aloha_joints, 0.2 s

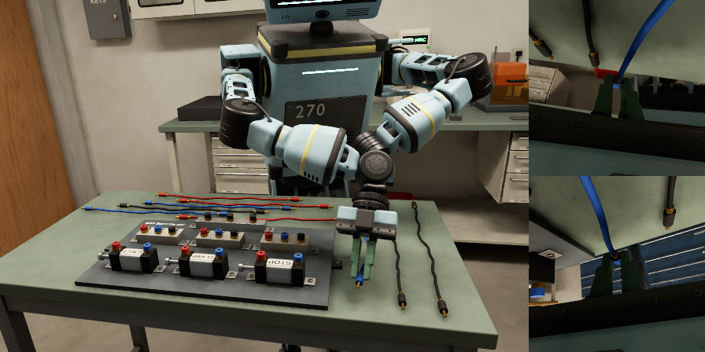R joints 96 14 -101 72 -136 81 -75, 640 -140 52, 53 -36 -77, 58 82 1, 12. L joints 108 8 -119 98 -60 86 48, 281 73 54, -54 35 -77, -55 -84 1, 12. Torso joints 478. Base. Camera 1205 -428 478, -92 19 -34, 22 97 -6
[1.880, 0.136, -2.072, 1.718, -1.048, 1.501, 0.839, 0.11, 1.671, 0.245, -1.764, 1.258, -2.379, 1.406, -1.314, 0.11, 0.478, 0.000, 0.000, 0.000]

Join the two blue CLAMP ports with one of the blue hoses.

[1.972, 0.163, -2.018, 1.835, -1.089, 1.475, 0.861, 0.00, 1.719, 0.243, -1.678, 1.214, -2.223, 1.490, -1.357, 0.00, 0.478, 0.000, 0.000, 0.000]
